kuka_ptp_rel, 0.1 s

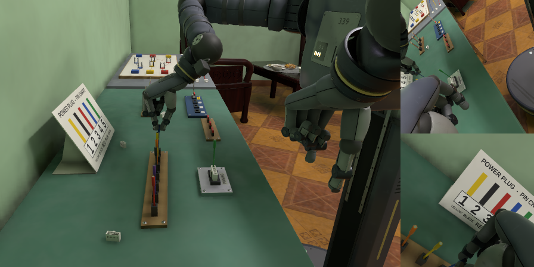R joints 92 34 -108 122 41 -83 105, 501 -99 96, 7 -1 -100, 99 -14 7, 0, tips 15 35 125, 17 51 125, 6 44 72, -10 40 63, -21 39 57. L joints 21 95 -19 122 130 -76 -73, 331 315 192, 1 0 -100, 14 99 0, 35, tips 15 -12 125, 15 -81 126, 6 -43 74, -10 -40 66, -21 -39 60. Torso joints 641. Base. Camera 574 617 383, -23 -89 -39, -97 23 3

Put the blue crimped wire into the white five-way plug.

R: PTP_REL {A1 0.89, A2 0.19, A3 0.91, A4 0.48, A5 1.38, A6 -0.64, A7 -0.57}
R: SET_index({index_x 0.2, index_y 1.0, index_z -0.3})
R: SET_middle({middle_x 0.0, middle_y 0.0, middle_z -1.3})
R: SET_ring({ring_x 0.0, ring_y 0.0, ring_z -2.2})
R: SET_little({little_x 0.5, little_y 1.0, little_z -2.3})
L: PTP_REL {A1 -0.02, A2 -0.09, A3 0.05, A4 -0.03, A5 -0.06, A6 -0.07, A7 0.05}
L: GRIP(35.6)
